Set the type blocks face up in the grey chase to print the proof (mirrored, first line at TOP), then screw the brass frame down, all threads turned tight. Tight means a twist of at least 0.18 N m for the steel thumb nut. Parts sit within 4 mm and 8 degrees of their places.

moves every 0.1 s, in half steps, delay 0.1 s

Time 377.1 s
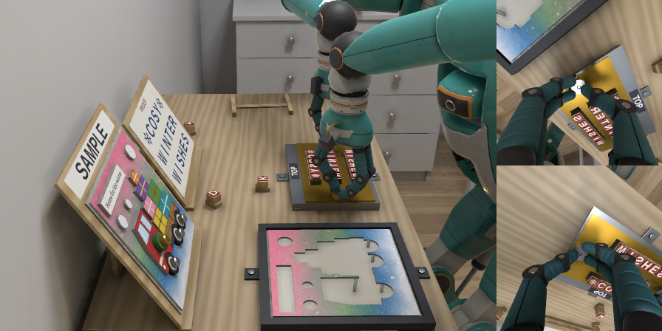C529 R540630512499600501536501407006t500490643i512512646m488514646e528571585 L540630464499600500434500575006t500511643i512488645m488488645e582543408

R496510499498614498500e500500502 L500510498500614498500
R496510499498614498500 L500510498498612498500
R496510499498614500500 L502512498498614500500
R496510499500612500500 L502512498500614500500e499510496
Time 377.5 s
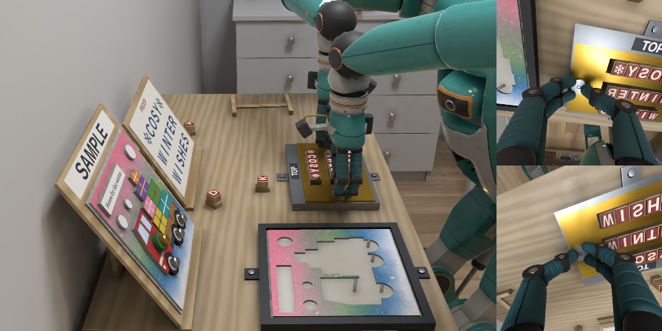C529 R540630512500600500455500411006t500490643i512512646m488514646e528570585 L540630464499600500512500599006t500511643i512488646m488488645e582546407

R494510501500588500500 L502512498500590500500e500506498
R494510501500544500500 L502512498500544500500e498510498
L500512498
L500512498498506498500
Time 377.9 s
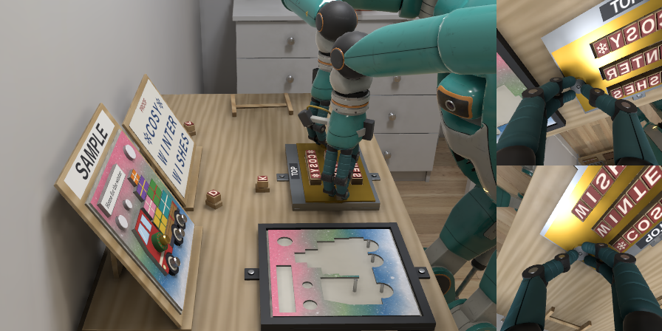C529 R541630512500600500425500434006t500490643i512512646m488514646e528570585 L541630464499600501548500588006t500511642i512487646m488488645e582547406

hold
hold
R494512501500506502500t500519489i500483492m500481491 Lt500481490i500518491m500516492
Rt500505497i500495497m500493496 Lt500495497i500506496m500505497
Rt500489502i500509501m500507500 Lt500511502i500492500m500491501
